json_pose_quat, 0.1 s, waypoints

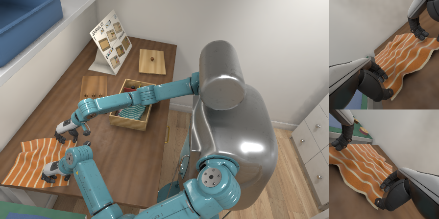R 671 -12 27, 1 0 -100, 97 23 0, 30, tips 15 25 124, 21 69 125, 4 69 125. L 624 168 27, 0 -1 -100, -99 -16 0, 30, tips 15 -25 124, 21 -69 125, 4 -70 125. Base. Camera 275 517 853, -1 -72 -70, -98 -12 14
{"right": {"position": [0.671, -0.012, 0.027], "rotation": [0.002, 0.622, 0.783, 0.001], "gripper": 0.030, "thumb": [0.015, 0.025, 0.124], "index": [0.021, 0.069, 0.125], "middle": [0.004, 0.069, 0.125]}, "left": {"position": [0.624, 0.168, 0.027], "rotation": [0.002, 0.763, -0.647, 0.001], "gripper": 0.030, "thumb": [0.015, -0.025, 0.124], "index": [0.021, -0.069, 0.125], "middle": [0.004, -0.070, 0.125]}, "base": [0.000, 0.000, 0.000]}

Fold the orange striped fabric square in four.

{"right": {"position": [0.671, -0.012, 0.017], "thumb": [0.015, 0.024, 0.124], "index": [0.021, 0.070, 0.125]}, "left": {"position": [0.624, 0.168, 0.018], "rotation": [0.002, 0.758, -0.653, 0.000], "thumb": [0.015, -0.024, 0.124], "middle": [0.005, -0.070, 0.125]}}
